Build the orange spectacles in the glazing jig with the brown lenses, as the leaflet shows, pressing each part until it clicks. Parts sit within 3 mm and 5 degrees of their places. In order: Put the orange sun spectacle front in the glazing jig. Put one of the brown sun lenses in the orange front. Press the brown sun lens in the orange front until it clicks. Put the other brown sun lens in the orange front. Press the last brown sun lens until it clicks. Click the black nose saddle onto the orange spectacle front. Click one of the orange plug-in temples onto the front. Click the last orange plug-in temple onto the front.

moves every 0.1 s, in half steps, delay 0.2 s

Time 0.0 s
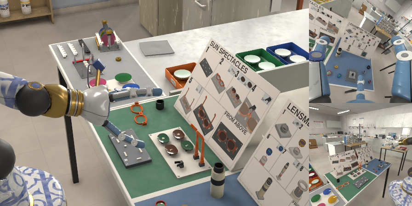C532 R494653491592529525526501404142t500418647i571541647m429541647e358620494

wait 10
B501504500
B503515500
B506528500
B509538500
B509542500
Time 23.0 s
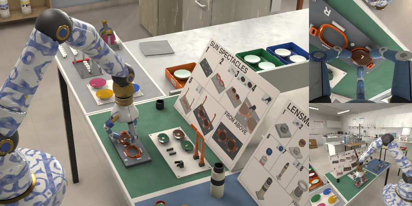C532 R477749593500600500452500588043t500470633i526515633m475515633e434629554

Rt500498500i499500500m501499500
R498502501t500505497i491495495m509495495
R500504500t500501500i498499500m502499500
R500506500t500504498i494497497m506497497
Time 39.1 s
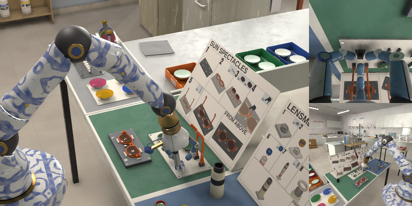C532 R524750559526596510513486598022t500480633i516509633m484509633e449634539

Rt500504500i495497500m505497500
Rt500502499i499499499m505497499
Rt500499499m505497499
Rm505497500
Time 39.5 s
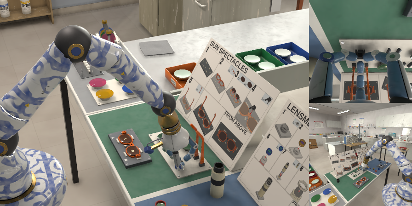C532 R524749559526596510513486598013t500483633i513508634m489506633e449634539

Rm504498500
Rt500501500m500500499
Rt500503499i496498498m502499498
Ri497498498
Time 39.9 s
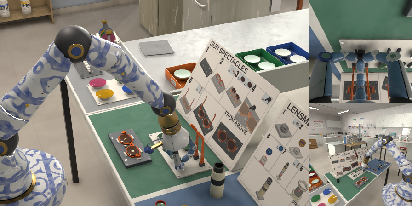C532 R524749559526596510513486598010t500482633i513507633m494503633e449634539

Ri497498498
hold
R499496498t500503499i497497498
R499492498m502499499
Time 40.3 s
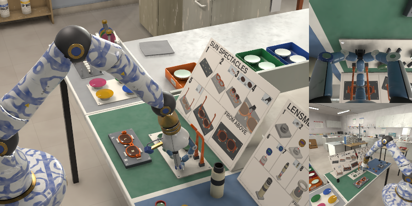C532 R524749559526596510513486598009t500483633i512508633m494503632e449634539

R500488500
R500484500i496497497
R500480500
R500482500
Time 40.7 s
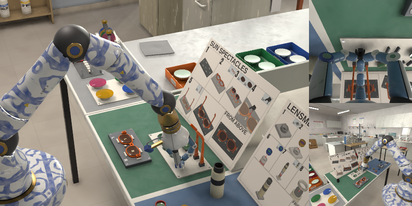C532 R523747559525596510513486598009t500484633i512508633m494503632e448633538

hold
hold
hold
hold
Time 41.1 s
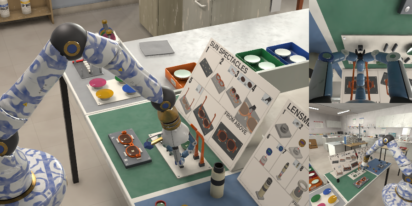C532 R523745559526596510513486598009t500484633i512508633m494503632e447632538

R490488507
R476474515
R453468532497500499500
R431470545
R416478556497500499500
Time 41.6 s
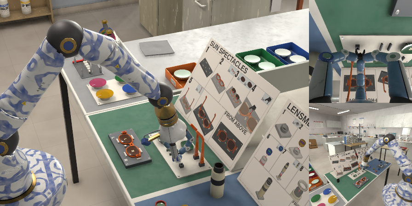C532 R520742561526596510513486598009t500484633i512508633m494503632e445630539

R409488559497500499500t500503498i496496497
R407500560497500499500m503499498
R408508562i495495497
R413518558496500500500t500504498
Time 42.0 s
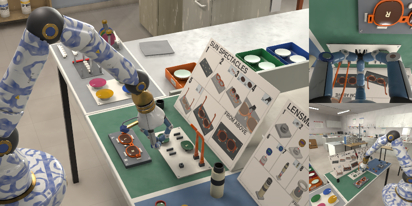C532 R501738574527596508513488598009t500484633i512508633m494504632e429622546

R422526550
R443532537t500504497
R465530523
R483518511
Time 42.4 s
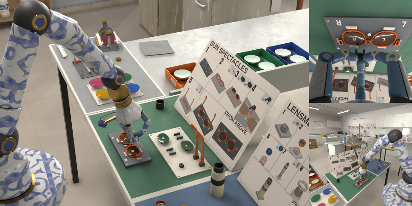C532 R485743584528596506513490599009t500484633i512508633m494504632e421622553

hold
hold
hold
R502508499506500506500
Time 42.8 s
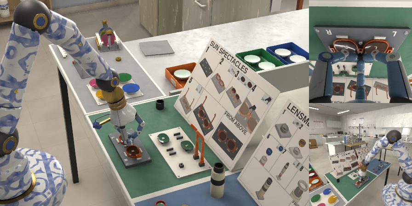C532 R483745586527596506513490599009t500484633i512508633m494504632e421622555

R502514499510498510500
R502512499
R500506500
R498506501
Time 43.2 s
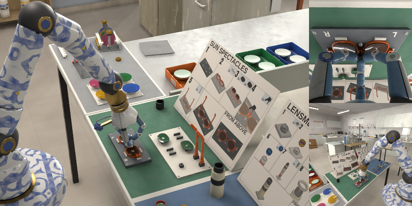C532 R483748586523597511513486598009t500484633i512508633m494504632e426623552

R500506500
R500504500
R500504500
hold
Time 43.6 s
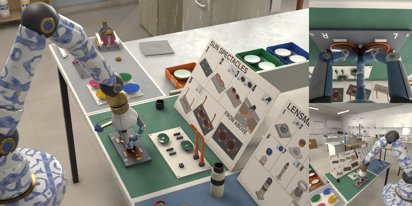C532 R483749586523597511513486598009t500484633i512508633m494504632e426623552

hold
R500504500t500505497i493494494m504498497
R500508500t500510494i488491489m509494492
R500510500t500514490i482487482m515491486
R500514500t500515490i481487482m516491486
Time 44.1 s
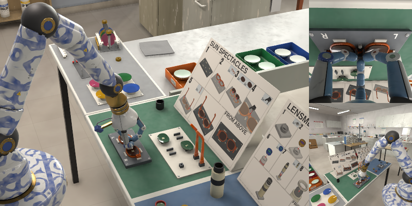C532 R483749586523597511513486598009t500484632i512508633m494504631e427624553

R500516500
R500518500
R500518500i481488484m516490485
hold
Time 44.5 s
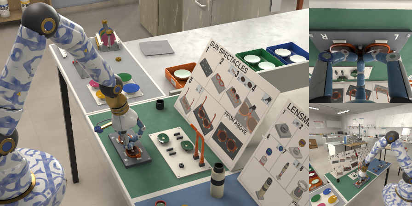C532 R483749586523597511513486598009t500484632i512508632m494504631e427624553

hold
R501512502t500507496i490493493m509494494
R501506502t500500501i500499500m501499500
R500502500t500499500i501500500m499500500
R500500500t500498500i502501500m499501500
R500496500t500497500i503501500m498501500
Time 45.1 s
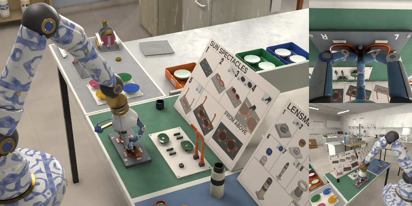C532 R483749586523597511513486598009t500484632i512509633m494504631e427624553

R500492500t500496500i503501500m497502500
R500486500t500493500i507503500m489506501
R500478500t500496501i506502500m488506502
R504466498503504501500
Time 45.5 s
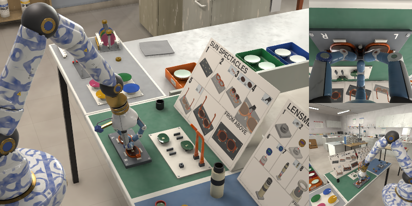C532 R483749586523597511513486598016t500480632i515510633m492506630e426623552

R511456494503508501500
R524438490506514499500
R537424485510518497500
R554420478513524495500m499500500
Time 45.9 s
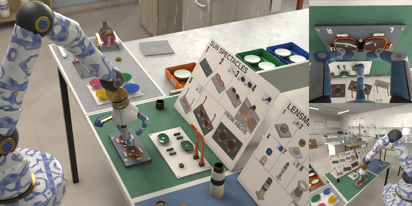C532 R484741585523597512516484597029t500476633i520512633m481511632e422620547

R567426473515526494500
R576434469512528496500
R582444466505528502500e514504501
R581456469498526513500
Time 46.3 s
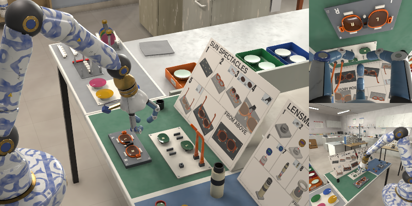C532 R496725581529594516532475591030t500477633i520512633m480511632e420617540

R578466472492524520500
R575474471489522526500
R571480476488518529500
R573486475490516528500
